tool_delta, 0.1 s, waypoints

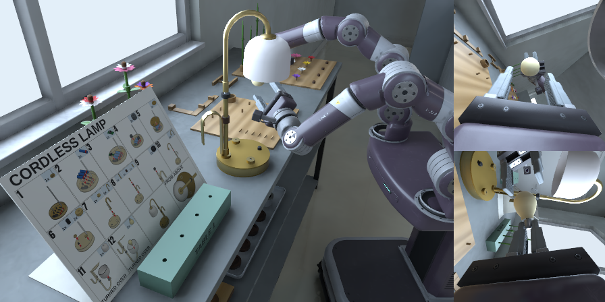R 78 409 1104, -42 8 -90, 26 -94 -20, 13. L 114 441 1009, -32 -25 91, 51 -86 -5, 62. Base. Camera 1421, 0 55 84, 100 0 0

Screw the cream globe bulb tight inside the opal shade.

R501500501499500501496 L500500499500501501500 B500500500
